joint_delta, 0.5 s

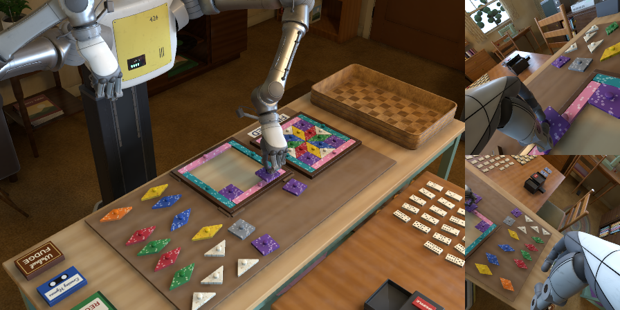R joints 64 88 -17 127 111 -110 61, 445 -351 453, -37 0 -93, 93 0 -37, 11, tips 17 31 122, 18 70 123, 7 47 80, -10 44 71. L joints 96 45 -115 102 -140 31 -84, 620 78 66, 2 -13 -99, -93 36 -6, 0, tips 18 -40 122, 19 -62 124, 7 -47 74, -11 -45 66. Torso joints 709. Base. Camera 1460 -905 1092, -57 56 -60, 70 71 0

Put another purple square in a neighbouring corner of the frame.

R500500499499499499499501t500500500i499500500m500500500r500500500 L447556543601416582554500t500497499i500502498m500500501r500500500 B500500500
